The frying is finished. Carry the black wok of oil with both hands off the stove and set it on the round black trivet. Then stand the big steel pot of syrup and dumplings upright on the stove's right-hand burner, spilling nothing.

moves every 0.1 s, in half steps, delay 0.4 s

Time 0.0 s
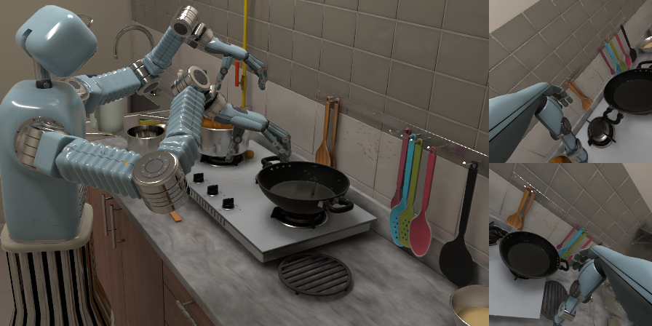C523 R511633568500600500599500516108t516523626i525655627m507655627r489656622l472656603e463616492 L500613658500600500401500484108t516477626i525345627m507345627r489344622l472344603e422617692

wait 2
R497504503504500504500
R495510509510502510500
R489516514515502517500e500504500
R484520520519502521500e499502499
R478522526526504528500e499508499
R474522533533508534500e499512499
R470522538538510541500e499514499
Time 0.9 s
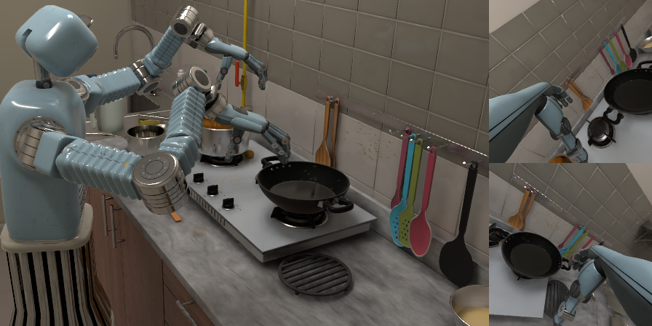C523 R510634569497600504599503515108t516523626i525655627m507655627r489656622l472656603e463617492 L500613658500600500401500484108t516477626i525345627m507345627r489344622l472344603e422617692

R464516541544514550500e497516497
R459508546548516557500e497518497
R457494548550520564500e497518497 L499498499
R457480548553524572500e496520496
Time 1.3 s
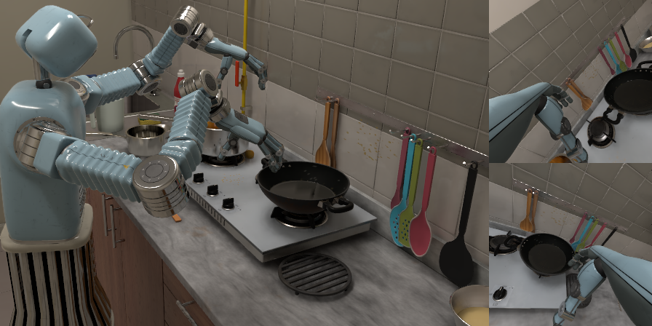C523 R505638576476594523597521514108t516523626i525655627m507655627r489656622l472656603e463619492 L500613658500600500401500484108t516477626i525345627m507345627r489344622l472344603e422617692

R463464548556528581500e494524494
R471444542558530588500e493526493
R485428533558532596500e493526496
R502414521557532603500e491528495
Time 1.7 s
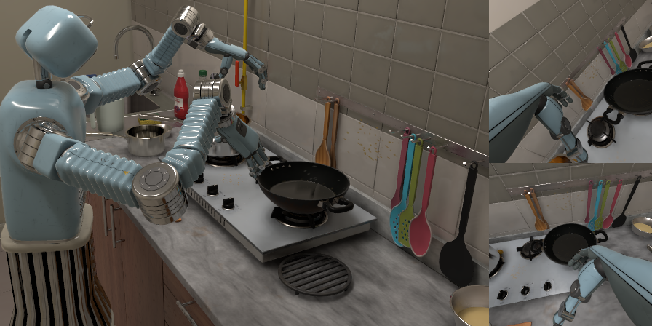C523 R495639587447564556582555516108t516523626i525655627m507655627r489656622l472656603e462623491 L500613658500600500401500484108t516477626i525345627m507345627r489344622l472344603e422617692

R523402505557532609500e491528495
R545398487558528616500e490530493
R567396470560524620500e490530496
R588402454560522626500e490528496
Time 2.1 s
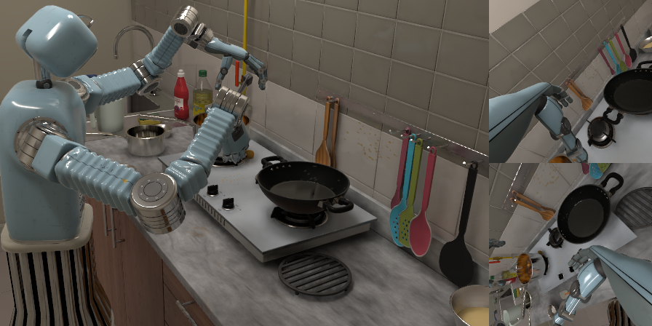C523 R488624598444494582539586533108t516523626i525655627m507655627r489656622l472656603e461628491 L500613658500600500401500484108t516477626i525345627m507345627r489344622l472344603e422617692

R609412443560520634500e490520493
R620434449557518637500e493508493
R615462466549516629500e497494494
R598490480541516616500
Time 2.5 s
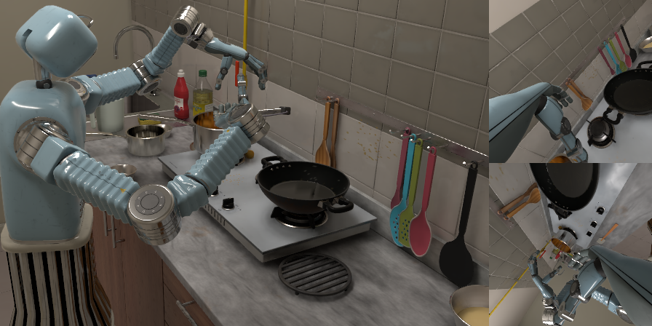C523 R500599595498430572476570567108t516523626i525655627m507655627r489656622l472656603e459633490 L500613658500600500401500484108t516477626i525345627m507345627r489344622l472344603e422617692

R585512486537514607500
R575528485537514601500
R567542481535516597500
R556552479535516591500
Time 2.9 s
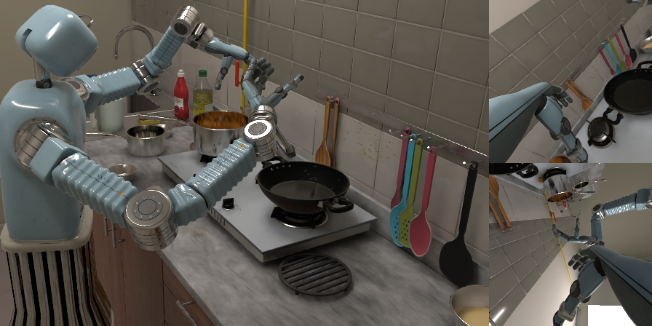C523 R528585584576447538452495588108t516523626i525655627m507655627r489656622l472656603e458635488 L500613658500600500401500484108t516477626i525345627m507345627r489344622l472344603e422617692

R547560476536520584500
R538564475535522577500e500488497
R528568474530522570500e500480494
R518564473527522562500e498480493
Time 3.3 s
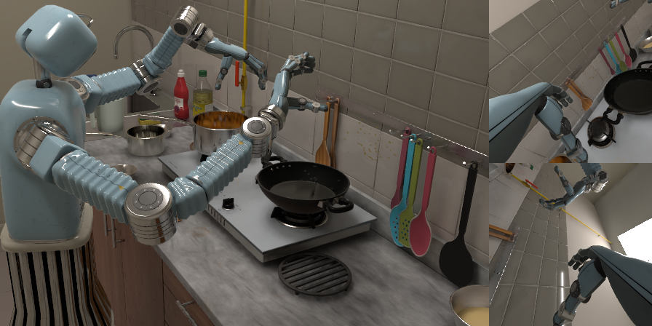C523 R547594580597510522487444582108t516523626i525655627m507655627r489656622l472656603e458630487 L500613658500600500401500484108t516477626i525345627m507345627r489344622l472344603e422617692

R509560473524522553500e500486497
R505554474521522545500e498488496
R501548479517520538500e500488497
R498538482514516532500e500490497
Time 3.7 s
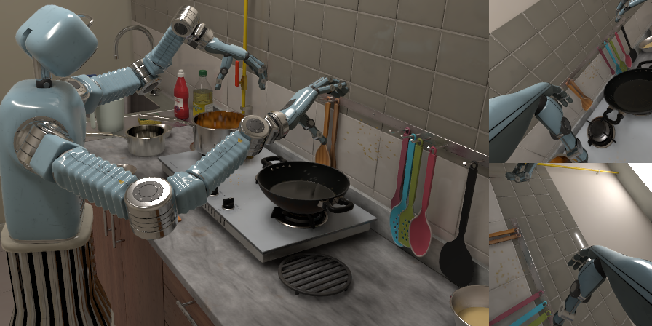C523 R555610574578560518538432563108t516523626i525655627m507655627r489656622l472656603e458627486 L500613658500600500401500484108t516477626i525345627m507345627r489344622l472344603e422617692

R498528484511514524500e498490496
R497520489506510514500e501496501
R497510494502504507500
hold
